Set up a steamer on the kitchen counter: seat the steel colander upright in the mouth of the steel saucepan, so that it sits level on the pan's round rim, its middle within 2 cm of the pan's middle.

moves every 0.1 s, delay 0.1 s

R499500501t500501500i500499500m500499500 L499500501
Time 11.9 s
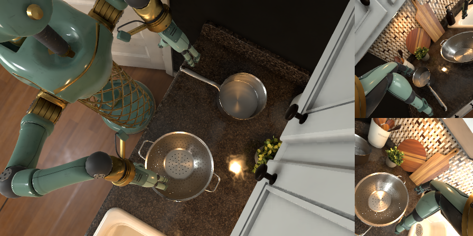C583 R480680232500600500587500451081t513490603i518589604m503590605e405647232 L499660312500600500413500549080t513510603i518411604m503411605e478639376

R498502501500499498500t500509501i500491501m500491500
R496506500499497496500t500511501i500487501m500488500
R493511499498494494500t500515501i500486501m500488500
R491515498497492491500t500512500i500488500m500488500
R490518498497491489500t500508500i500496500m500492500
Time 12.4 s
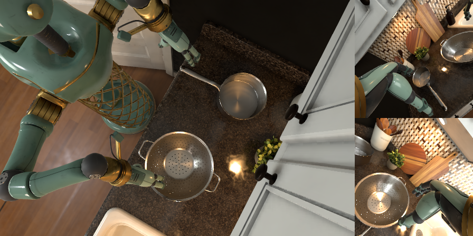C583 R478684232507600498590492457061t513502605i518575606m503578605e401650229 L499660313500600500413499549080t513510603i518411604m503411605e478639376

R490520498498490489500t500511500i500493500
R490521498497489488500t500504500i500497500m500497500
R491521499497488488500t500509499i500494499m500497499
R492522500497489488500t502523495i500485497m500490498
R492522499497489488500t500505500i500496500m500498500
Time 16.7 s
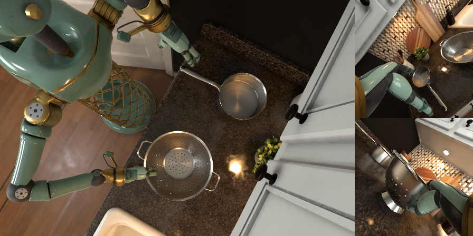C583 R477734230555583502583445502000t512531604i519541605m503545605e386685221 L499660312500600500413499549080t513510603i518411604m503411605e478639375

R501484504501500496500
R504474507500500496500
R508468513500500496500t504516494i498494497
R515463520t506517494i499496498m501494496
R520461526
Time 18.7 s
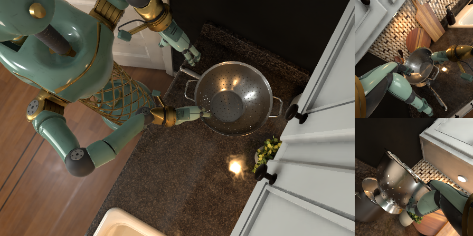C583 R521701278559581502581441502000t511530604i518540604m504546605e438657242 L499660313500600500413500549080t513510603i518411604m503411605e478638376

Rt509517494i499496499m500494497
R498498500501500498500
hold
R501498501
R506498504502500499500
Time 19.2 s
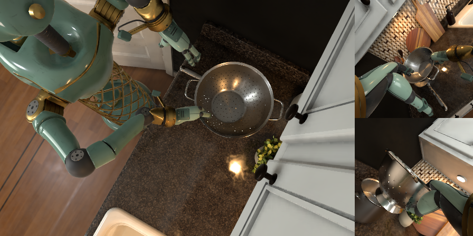C583 R521701278559580502580440502000t512529605i517540605m504545605e438657242 L499660313500600500413499549080t513510603i518411604m503411605e478639376

R511498508503500499500
R517499511503500499500
R520499512
R520498512502500498500
R518498511
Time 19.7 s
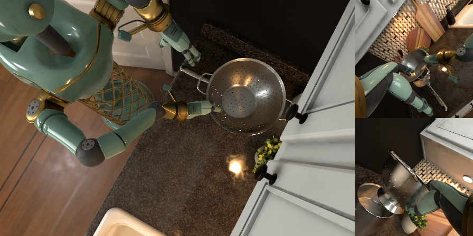C583 R529701282559581505581441500000t513529605i517540605m504544604e444659248 L499660313500600500413499549080t513510603i518411604m503411605e478639376

R515498509
R511498506501500499500
R507498505
R503498503
R500498501
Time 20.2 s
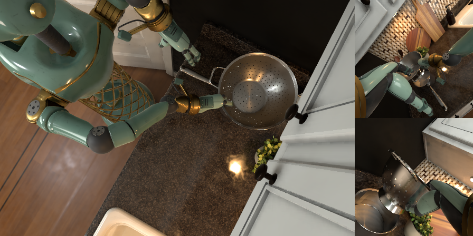C583 R538701287559581506581441499000t513529605i517540605m504544604e449661256 L499660313500600500413500549080t513510603i518411604m503411605e478638375

Rt506518493i500496498m500497498
hold
hold
hold
hold
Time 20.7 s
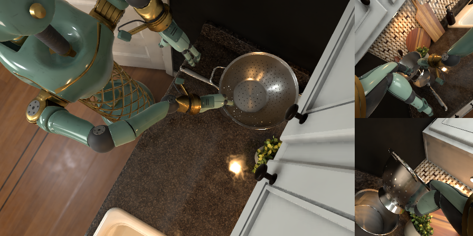C583 R539701288559581506581441499000t513529605i517540605m504544604e449661256 L499660313500600500413500549080t513510603i518411604m503411605e478638376

R496498499
hold
hold
R497499500
hold
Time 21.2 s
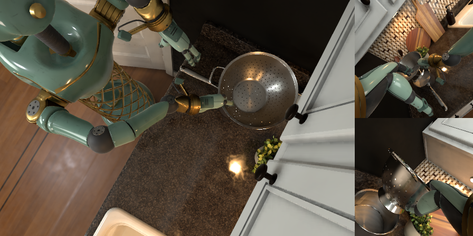C583 R538701287559581506581441499000t513529605i517540605m504544604e449661256 L499660313500600500413499549080t513510603i518411604m503411605e478638376

hold
R497502504500500499500
R496507509499500500500t505518493i500497499
R496516508499500501500
R496524505498500502500
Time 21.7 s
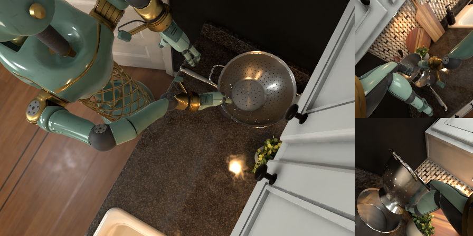C583 R538704290558581505582442499000t513530605i517540605m504544604e450661257 L499660313500600500413499549080t513510603i518411604m503411605e478638376

R496527502498500502500e508520503
R496525501e506521500
R497521499500500500500e505519500
R497517499e504516501
R497512500500500500500e504512503
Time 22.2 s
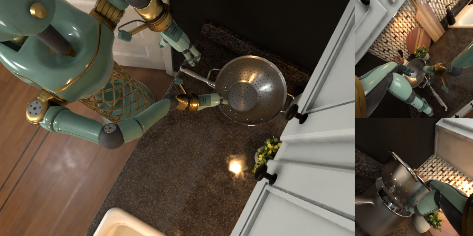C583 R537718291554584503584445501000t513530604i517541605m504545604e453670258 L499660313500600500413499549080t513510603i518411604m503411605e478638375

R497508501e503508504
R497503501500500500500e502505503
Re501505500
R498498499
hold
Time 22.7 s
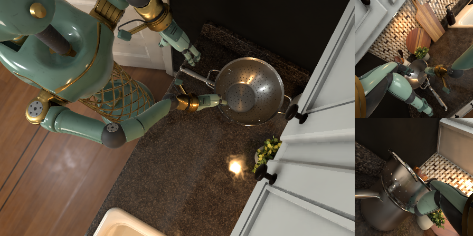C583 R537721291553585502585447501000t513530604i517541605m504545604e454672259 L499660313500600500413500549080t513510603i518411604m503411605e478638376

R498499499500500500500t504514495i500497499
Rt501506499i500499500m500499500
R498499500t500499500i500501500m500501500
Rt500498500i500502501m500502500
Rt501497500i500504501m500504500
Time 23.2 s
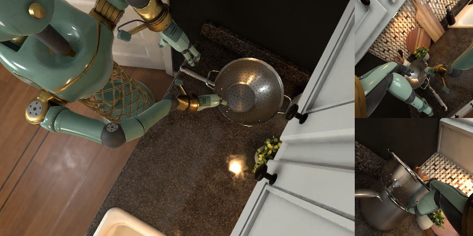C583 R537721291553585502585447501003t512528605i517540605m503545604e454672259 L499660313500600500413500549080t513510603i518411604m503411605e478638375

Rt501497499i500506501m500505500
Rt501490499i500516499m500512500
Rt501482499i500526500m500516501
Rt500487500i500522499m500515501
Rt500493501m500510501
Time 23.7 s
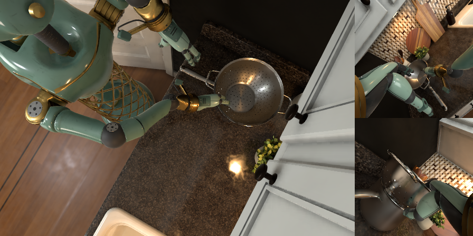C583 R537721291553585502585447501030t513515604i517557606m503559605e454673259 L499660313500600500413500549080t513510603i518411604m503411605e478639375

Rt500499500
hold
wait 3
R497498500
R496497499
R495492499
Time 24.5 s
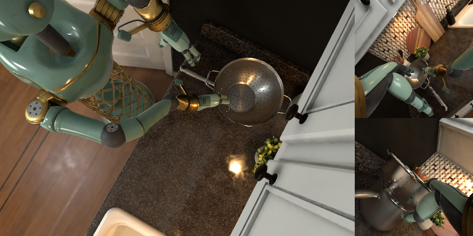C583 R537721291553585502585447501042t513512604i517566605m503566605e454672259 L499660313500600500413500549080t513510603i518411604m503411605e478639375

R493485499
R489476498
R487468497
R483461497
R480457496
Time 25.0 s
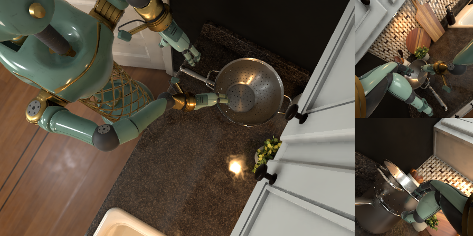C583 R534713290553585502585447501042t513512604i517566605m503566605e450663257 L499660313500600500413499549080t513510603i518411604m503411605e478639375

R478458496e479470494
R478463496
R482472496
R487481497
R493490499
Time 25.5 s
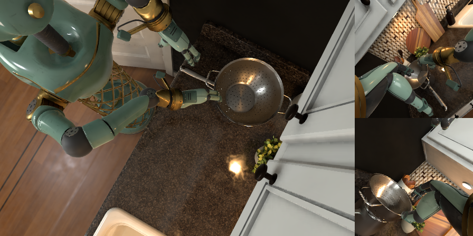C583 R523690288553585502585447501042t513512604i517566605m503566605e439647254 L499660313500600500413500549080t513510603i518411604m503411605e478639375

R497497499
hold
hold
hold
hold
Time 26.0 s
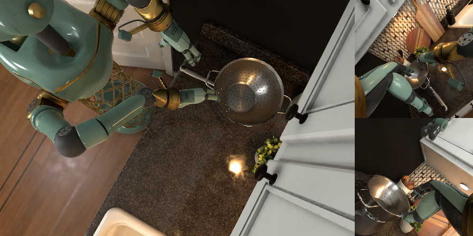C583 R522688288553585502585447501042t513512604i517566605m503566605e437645254 L499660313500600500413499549080t513510603i518411604m503411605e478639375

hold
hold
hold
hold
hold
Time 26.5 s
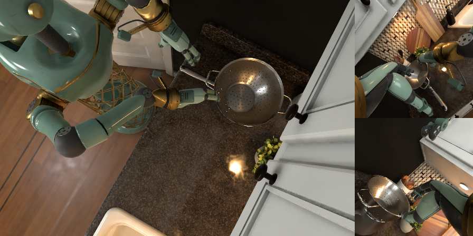C583 R522687288553585502585447501042t513512604i517566605m503566605e437645254 L499660313500600500413500549080t513510603i518411604m503411605e478639375

hold
hold
hold
hold
hold
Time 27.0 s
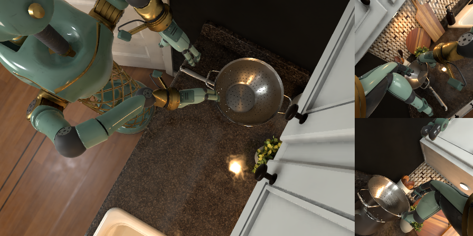C583 R522688288553585502585447501042t513512604i517566605m503566605e437645254 L499660313500600500413499549080t513510603i518411604m503411605e478639375

done
